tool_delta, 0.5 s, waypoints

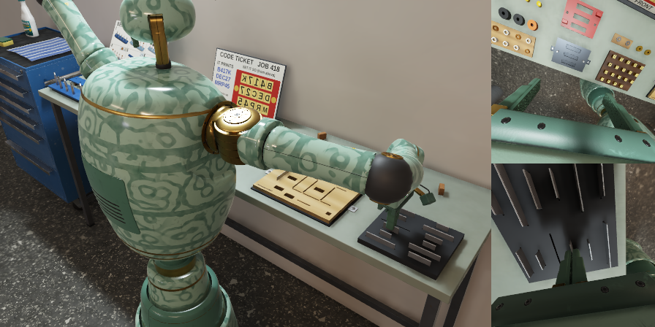R 363 773 889, 0 100 -1, -66 -1 -75, 1. L -356 458 1497, 0 100 0, 83 0 -56, 110. Base. Camera 1692, -2 54 84, 100 3 0

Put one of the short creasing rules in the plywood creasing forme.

R448483465500500500499 L500500500 B500500500
